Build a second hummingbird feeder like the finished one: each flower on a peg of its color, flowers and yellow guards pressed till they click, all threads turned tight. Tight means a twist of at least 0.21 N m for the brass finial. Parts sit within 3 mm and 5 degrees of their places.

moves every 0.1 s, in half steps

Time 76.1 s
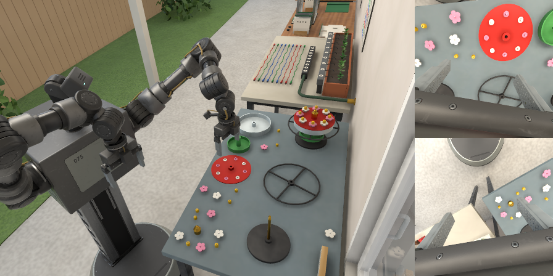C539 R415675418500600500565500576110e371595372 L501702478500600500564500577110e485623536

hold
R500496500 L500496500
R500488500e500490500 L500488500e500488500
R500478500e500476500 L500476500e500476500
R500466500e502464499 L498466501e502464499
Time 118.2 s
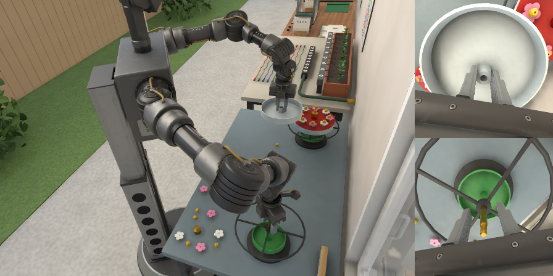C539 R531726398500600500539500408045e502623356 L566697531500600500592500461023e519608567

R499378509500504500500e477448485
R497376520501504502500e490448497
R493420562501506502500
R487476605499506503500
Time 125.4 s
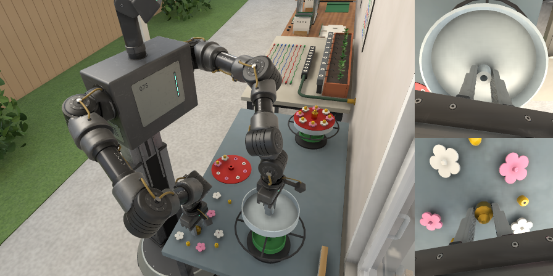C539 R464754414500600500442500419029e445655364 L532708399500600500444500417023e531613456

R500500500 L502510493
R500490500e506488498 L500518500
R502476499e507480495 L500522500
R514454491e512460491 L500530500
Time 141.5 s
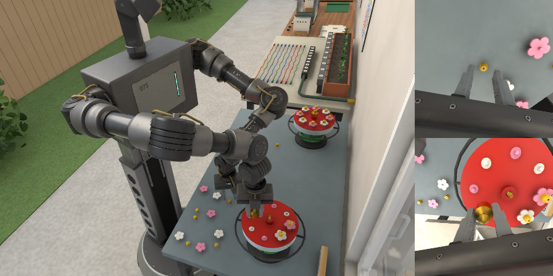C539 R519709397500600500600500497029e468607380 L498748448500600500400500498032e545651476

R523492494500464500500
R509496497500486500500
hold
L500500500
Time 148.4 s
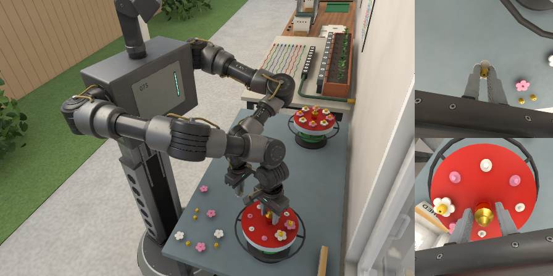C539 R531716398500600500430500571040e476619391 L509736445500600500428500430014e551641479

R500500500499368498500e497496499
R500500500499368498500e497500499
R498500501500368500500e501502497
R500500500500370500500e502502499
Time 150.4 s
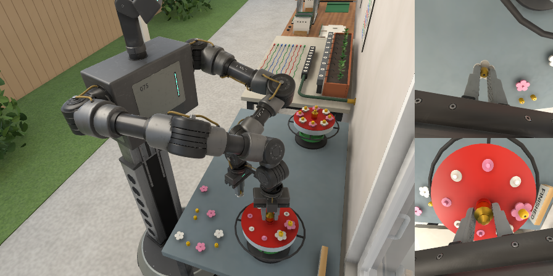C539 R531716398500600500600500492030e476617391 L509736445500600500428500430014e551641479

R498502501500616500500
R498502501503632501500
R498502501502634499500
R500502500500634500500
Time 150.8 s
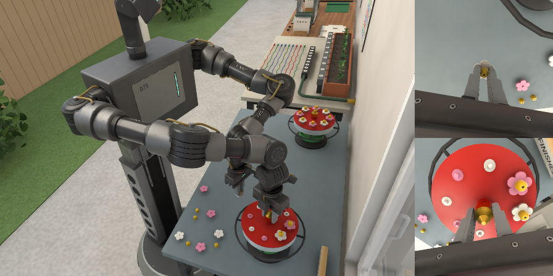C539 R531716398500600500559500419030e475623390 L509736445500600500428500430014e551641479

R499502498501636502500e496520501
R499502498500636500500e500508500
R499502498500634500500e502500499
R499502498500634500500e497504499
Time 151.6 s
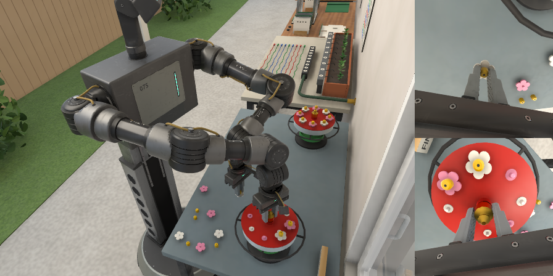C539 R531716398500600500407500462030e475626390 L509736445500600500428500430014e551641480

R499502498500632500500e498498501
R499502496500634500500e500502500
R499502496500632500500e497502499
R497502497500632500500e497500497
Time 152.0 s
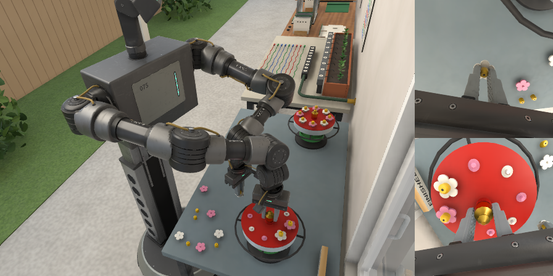C539 R531716398500600500413500549030e475626390 L509736445500600500428500430014e551641480

R497502497500632500500e497502497
R497502497502634499500e500500494
R497500497500634500500e499498498
R497500499500632500500e497500499
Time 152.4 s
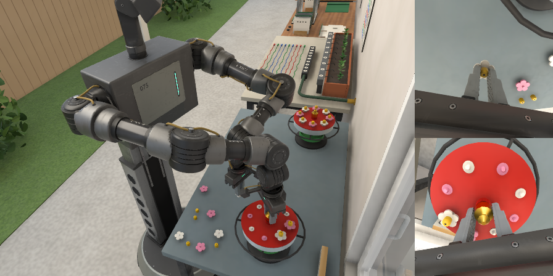C539 R531716398500600500484500599030e475626390 L509736445500600500428500430014e551641480

R497500499500628500500e499504498
R497500499500608500500
R497500499500578500500
R497500499500544500500
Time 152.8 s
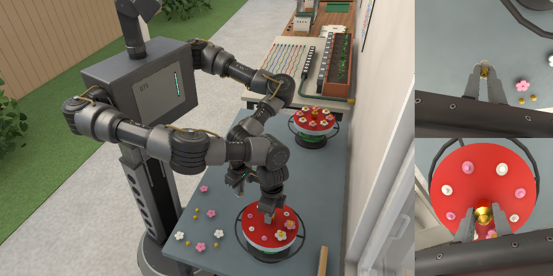C539 R531716398500600500550500587030e474627390 L509736445500600500428500430014e551641479

hold
hold
R497500499500500500500
hold
R497500499500486500511
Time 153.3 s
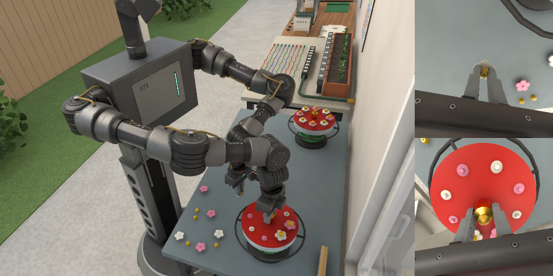C539 R531716398500600500561500579030e474628389 L509736445500600500428500430014e551641480

R497500499500462500500
R497500499500428500500e500480500
R497500499500396500500
R500498500500376500500
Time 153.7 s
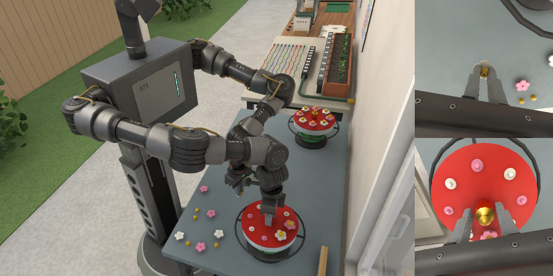C539 R531716397500600500523500597041e475625390 L509736445500600500428500430014e551641480

R499500503500370500500
R501500502500368500500e507468508
R499500503500368500500
R500498500500368500500e502486506
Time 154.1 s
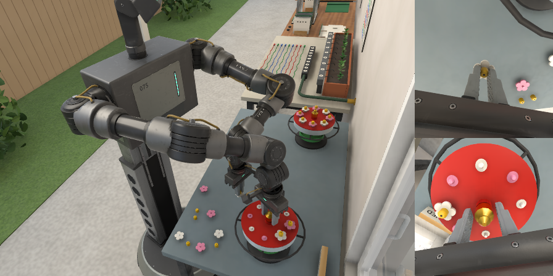C539 R531717398500600500438500579041e476619391 L509736445500600500428500430014e551641480

R499498498500368500500e500500500
R500500500500370500500e500504500
R500500500500368500500e502500499
R500502500500368500500e502500499
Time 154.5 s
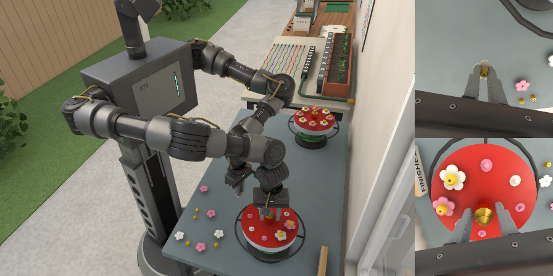C539 R531716398500600500400500501041e476619391 L509736445500600500428500430014e551641479

R500500500500368500500e502500499
R500498500500368500500e502496499
R500498500501368497500e498498494
R498500501502368499500e499504496
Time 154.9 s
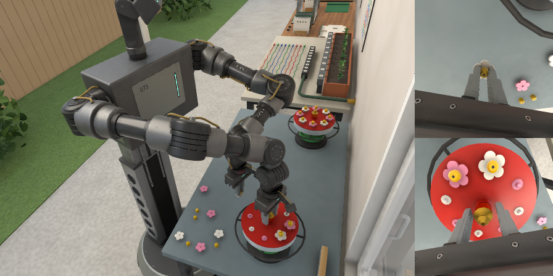C539 R531716398500600500437500422041e476619391 L509736445500600500428500430014e551642480

R500500500500370500500e502500499
R498504501500368500500e501500502 Le499500496
R502498499499368498500e501492497
R500496500499368498500e499496496 L500498500501500502500
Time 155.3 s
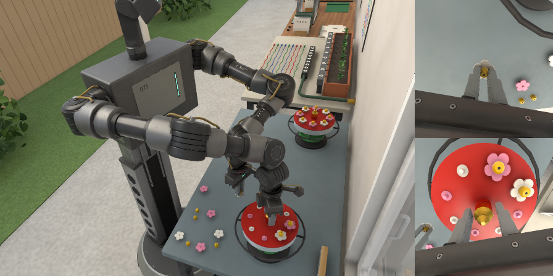C539 R531716398500600500522500402041e476618391 L509736445500600500428500430014e551641479

R498502501500368500500e501506502
R500500500500368500500e500506500
R500500500500368500500e500502500
R500500500500382500500
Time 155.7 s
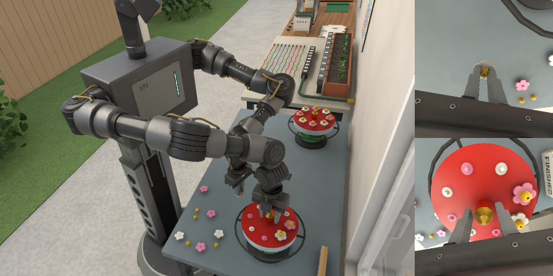C539 R531717398500600500590500456041e476619391 L509736445500600500428500430014e551641480

R500498500500406500500
R498500501500452500460
R498498501500508500500
R500500500500562500500
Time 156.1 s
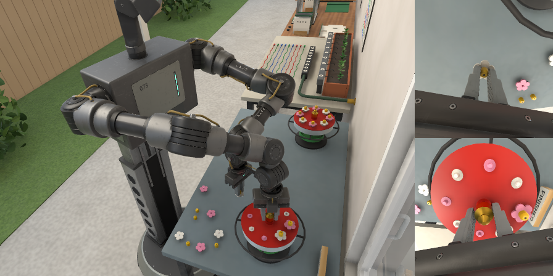C539 R531716398500600500600500492029e476617392 L509736445499600500428500430014e551641480

R498500501500602500500
R498500501500624500500
R498500501500632500500
R500500500500632500500
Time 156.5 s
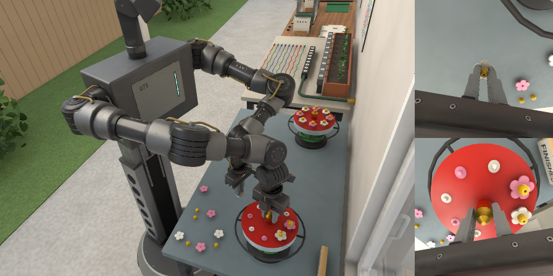C539 R531717398500600500566500425029e475622390 L509736445499600500428500430014e551641480

R500500500500632500500
R499500498500630500500e495516498
R499500498500630500500e497504499
R499500498500632500500e502498499
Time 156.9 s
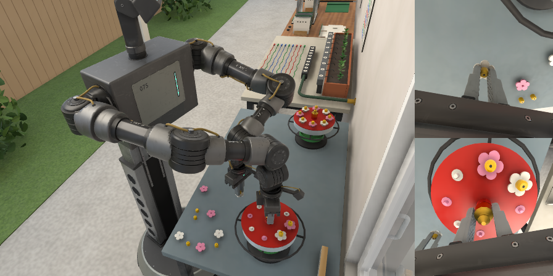C539 R531717398500600500494500400029e475626390 L509736445500600500428500430014e551641480

R499500498500632500500e497502499
R499500498500632500500e500498500
R499500498500634500500e500500500
R499500498500632500500e500498500
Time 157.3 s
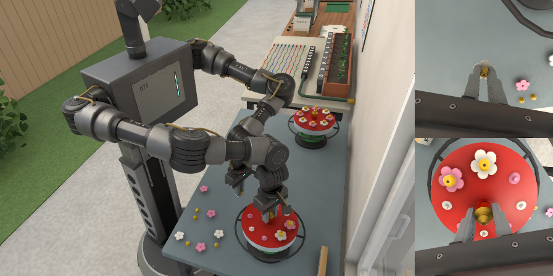C539 R531717398500600500418500443029e475626390 L509736445500600500428500430014e551641480

R499500498500632500500e500500500 L500500500
R499500496500632500500e497498499
R499500496500632500500e497500499
R497500497500632500500e499502496
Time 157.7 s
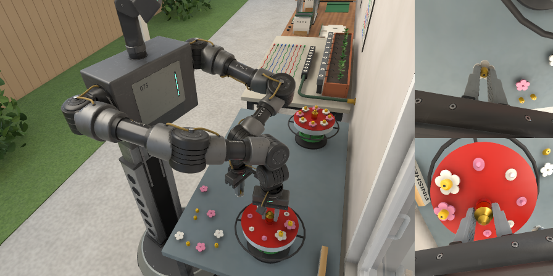C539 R531717398500600500408500539029e475626390 L509736445499600500428500430014e551641480

R497500497500632500500e497498497
R497500497500630500500e499494498
R497500497500632500500e499498498
R497500497500632500500e499502498
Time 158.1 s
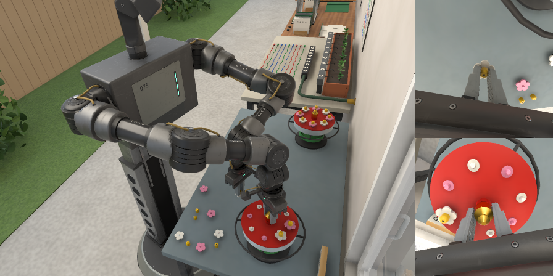C539 R531717398500600500462500593029e475626390 L509736445499600500428500430014e551641480

R497500499500632500500e499506498
R497500499500618500500
R497500499500596500500e495510498
R497500499500548500511
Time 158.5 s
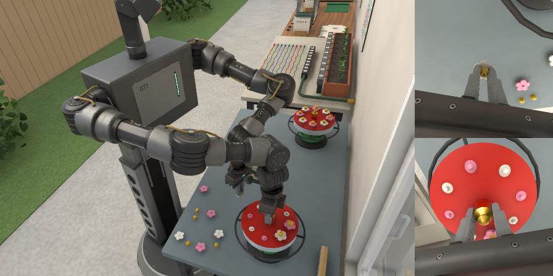C539 R531717398500600500550500587029e475628390 L509736445499600500428500430014e551641480

R497500499500492500500
R498500501500438500500
R500498500500398500500
R501498502500376500500
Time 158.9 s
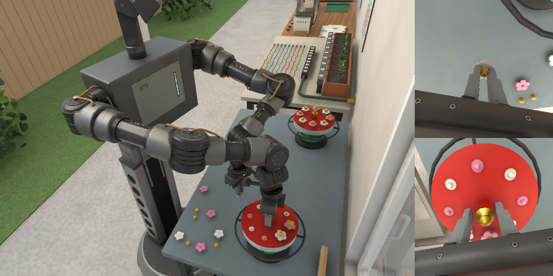C539 R531717398500600500523500597040e475626390 L509736445500600500428500430014e551641480

R500500500500368500500e504468505
R499500503500368500500
R498500501500368500500
R500498500500368500500e503484503
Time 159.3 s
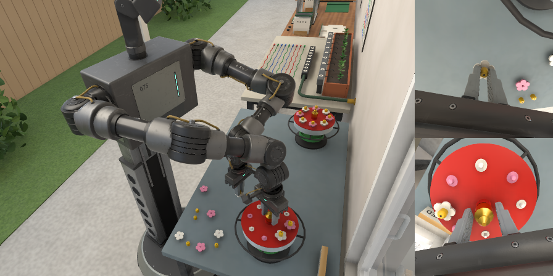C539 R531717398500600500438500578040e476620391 L509736445500600500428500430014e551641480

R499498498500370500500e501492502
R500500500502370499500e499500498
R500500500502368499500e501500497
R498502501500368500500e502502499
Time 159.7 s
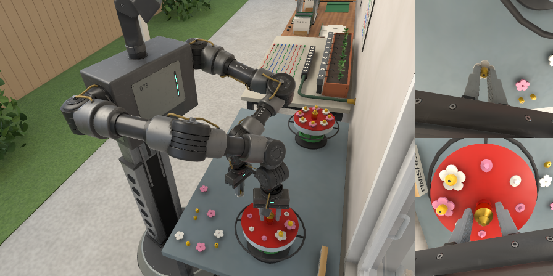C539 R531717398500600501400500500040e476619391 L509736445499600500428500430014e551641480

R500498500499370498500e499496498
R500498500499370498500e499498496
R500500500500366500500e502500499
R500500500500368500500e503500501
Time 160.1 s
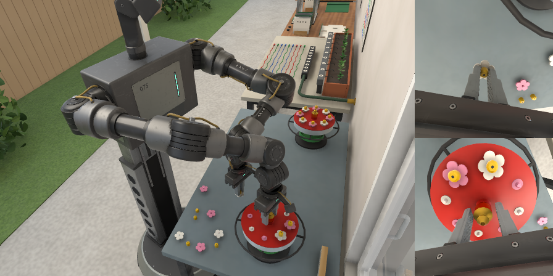C539 R531717398500600500437500422040e475619391 L509736445500600500428500430014e551641480

R500500500500368500500e501502502
R500498500499368498500e499498496
R498502501500368500500e502502499
R500500500500368500500e502502499
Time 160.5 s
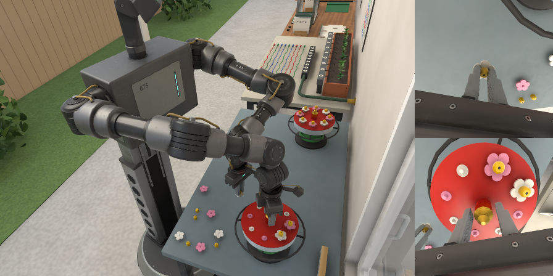C539 R531717398500600500522500402040e476619391 L509736445499600500428500430014e551641480

R500500500500368500500e502500499
R500500500500368500500e500502500
R500498500500368500500e502498499
R500500500502382499500e501498497
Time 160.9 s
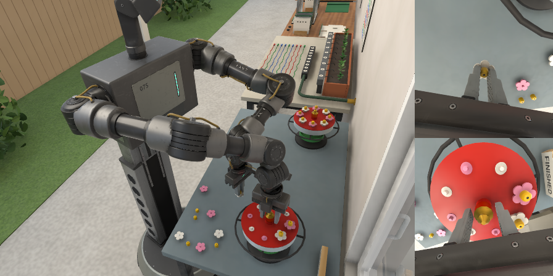C539 R531717398500600500590500456040e476619391 L509736445499600500428500430014e551641480

R500500500502406499500
R500500500500438500500
R499500503500470500500
hold
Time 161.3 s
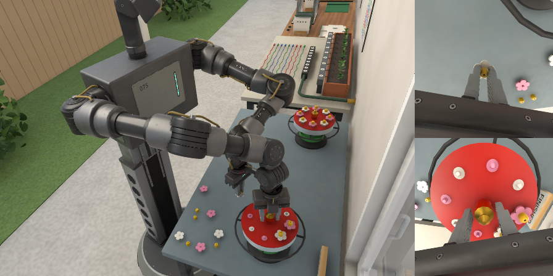C539 R531717397500600500600500501040e476617392 L509736445500600500428500430014e551641480

R500498500500500500500
hold
R500500500500506500460
R500500500500526500500
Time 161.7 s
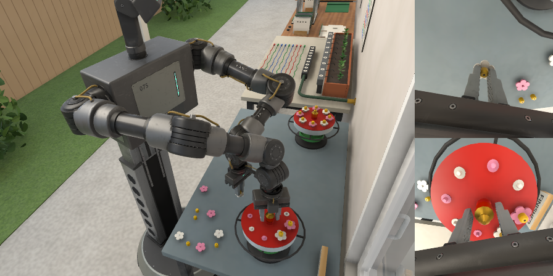C539 R531717398500600500600500502040e476617392 L509736445500600500428500430014e551641480

R500500500500552500500
R497500499500586500500
R497500499500614500500
R497500499500628500500
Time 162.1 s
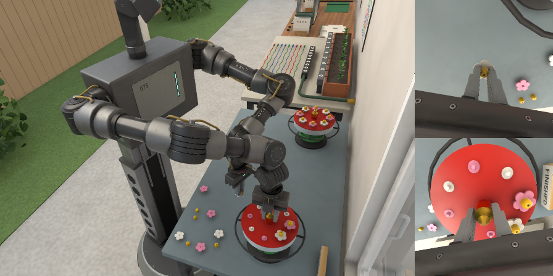C539 R531717398500600500592500461029e475621390 L509736445499600500428500430014e551641480

R497500499500632500500
R497500499501632502500
R499500498501632502500e501514504
R499500498501632502500
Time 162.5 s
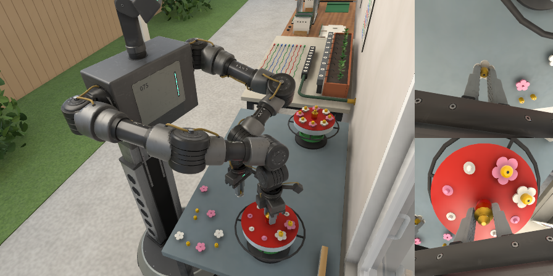C539 R531717398500600500516500401029e475626389 L509736445500600500428500430014e551641480

R499500498500632500500e500500500
R499500498500632500500e497496499
R499500498500632500500e500496500
R499500498500634500500e500502500
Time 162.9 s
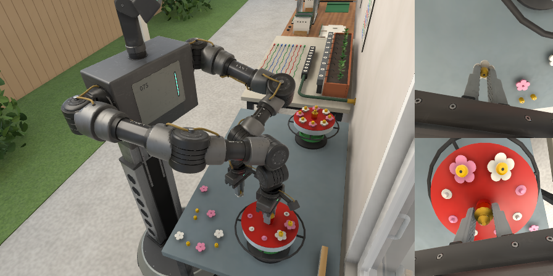C539 R531717398500600500433500426029e475626390 L509736445499600500428500430014e551641480

R499500498500632500500e498500501
R499500498500632500500e498498501
R499500498500632500500e498498501
R497500499500632500500e497496499
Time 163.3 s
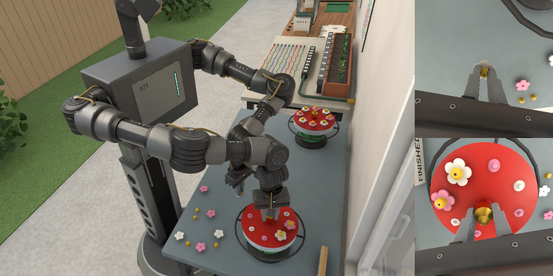C539 R531717398500600500400500507029e475626390 L509736445499600500428500430014e551641480

R497500499500630500500e499500498
R497500499500632500500e499502498
R497500499500632500500e497500499
R497500499500634500500e497502499
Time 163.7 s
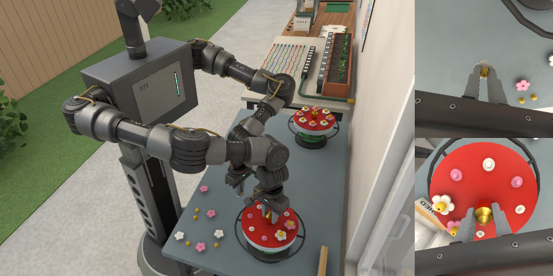C539 R531717398500600500443500582029e475626390 L509736445499600500428500430014e551641480

R497500499500632500500e497500499
R497500499500632500500e497500499
R497500499500626500500
R497500499500608500500
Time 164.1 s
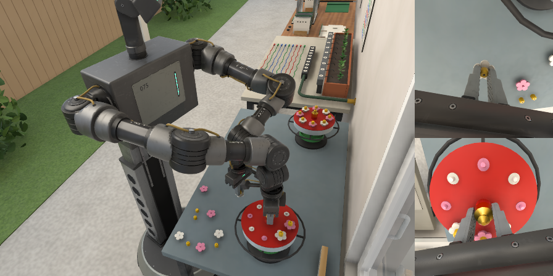C539 R531717398500600500527500596029e475627390 L509736445499600500428500430014e551641480

R497500499500576500512
R497500499500520500500e497496499
R498500501502466499500e504474499
R501498502502414499500
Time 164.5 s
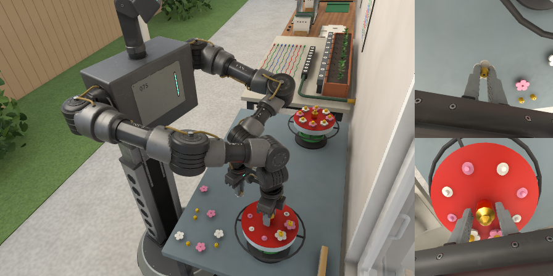C539 R531717397500600500548500588041e474627389 L509736445500600500428500430014e551641480

R501498502500384500500
R501500502500370500500
R500500500500368500500
R498500501500368500500
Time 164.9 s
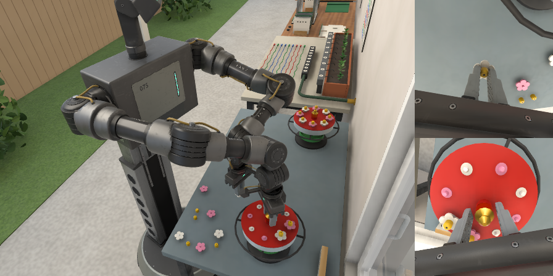C539 R531717398500600500468500595041e475622391 L509736445499600500428500430014e551641480

R498498501499368498500e500482500
R498498501500370500500e503492501
R500500500500370500500e503498501
R502500499500368500500e503502501
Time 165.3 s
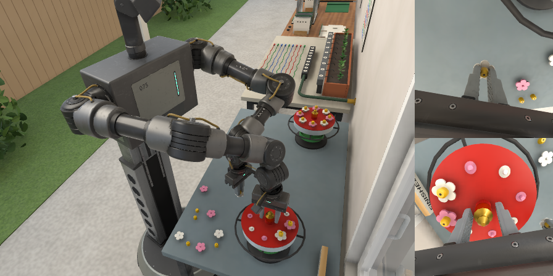C539 R531717398500600500406500534041e476619391 L509736445500600500428500430014e551641480

R500500500500368500500e501502497
R500498500500370500500e502500499
R500500500500368500500e502496499
R500500500501366497500e499500498 Le499494496
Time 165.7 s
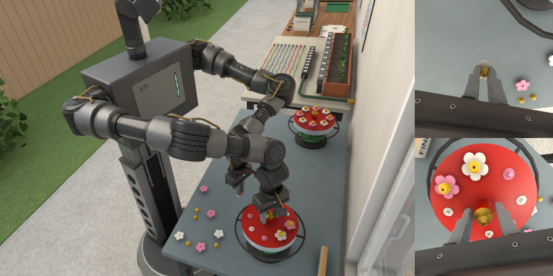C539 R531717398500600500415500448041e476619391 L509736445500600500428500430014e552641480

R498500501500366500500e501502497
R499496498499368498500e497496497
R499504503500368500500e503504501
R500500500500368500500e502500499
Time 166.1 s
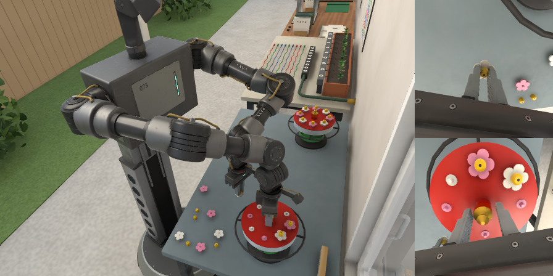C539 R531717398500600500488500401041e476619391 L509736445500600500428500430014e551640479

R500500500500368500500e502500499
R500498500500368500500e500500500
R500500500500368500500e502500499
R500500500502368499500e500498500
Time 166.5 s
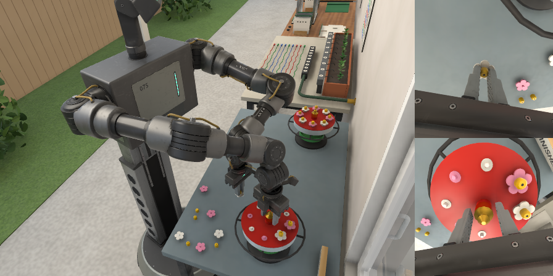C539 R531717398500600500562500422041e476619391 L509736445500600500428500430014e551641479

R500500500502372499500e501498497
R500498500500392500500
R498500501500424500460e503494501
R500500500500482500500
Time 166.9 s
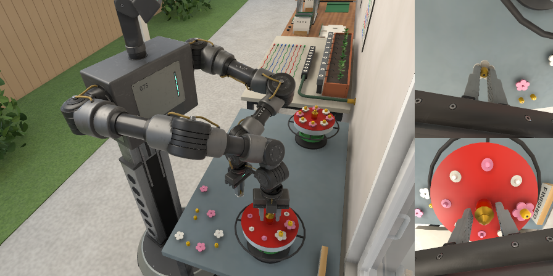C539 R531717398500600500600500494041e476618392 L509736445500600500428500430014e551641479

R500500500500536500500
R500500500500584500500
R498500501500614500500
R498500501500630500500
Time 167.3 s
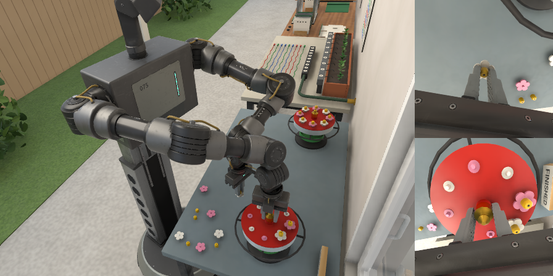C539 R531717398500600500588500452030e475621390 L509736445499600500428500430014e551641479

R498500501500634500500
R499500498500632500500
R499500498500632500500e499514498
R499500498500632500500e500504500
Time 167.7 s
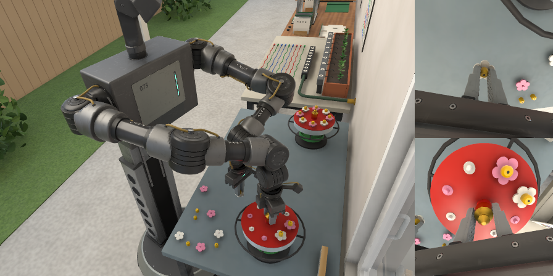C539 R531717398500600500517500401030e474627389 L509736445500600500428500430014e551641479

R499500498501632502500e499500503
R499500498501632502500e499500503
R499500498500632500500e500500500
R499500498500632500500e498494501
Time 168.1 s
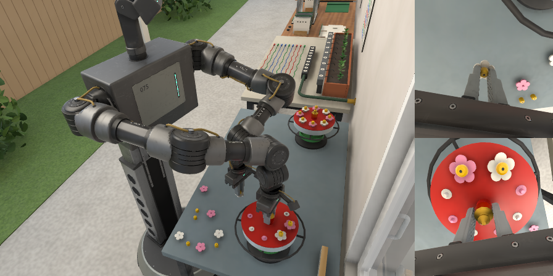C539 R531717398500600500433500425030e475627390 L509736445500600500428500430014e551641479

R499500498500632500500e498498501
R499500498500632500500e500502500
R499500498500632500500e502504499
R499500496500632500500e499500498
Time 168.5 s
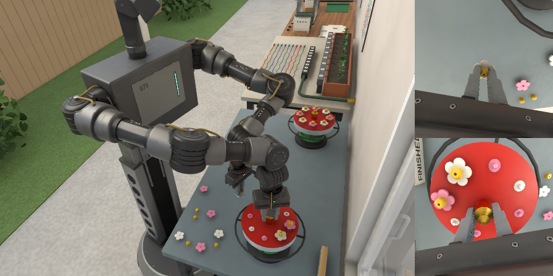C539 R531717398500600500400500506030e475627390 L509736445499600500428500430014e551641479

R497500497500634500500e501496497
R497500497500634500500e501496497
R497500497500632500500e499496498
R497500497500630500500e499500498
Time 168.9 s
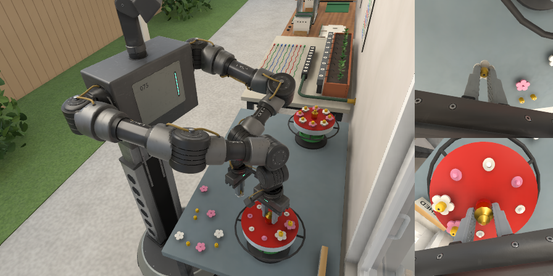C539 R531717398500600500442500582030e475626390 L509736445499600500428500430014e551641480

R497500499500632500500e497504499
R497500499500634500500e497506499
R497500499500630500500e500500500
R497500499500606500500
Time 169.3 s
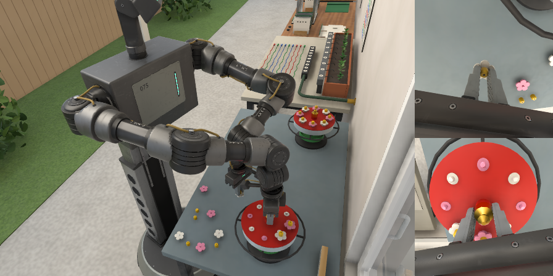C539 R531717398500600500528500596030e475627390 L509736445499600500428500430014e551641479

R497500499502578499500
R497500499502544499500
hold
R497500499500504500500
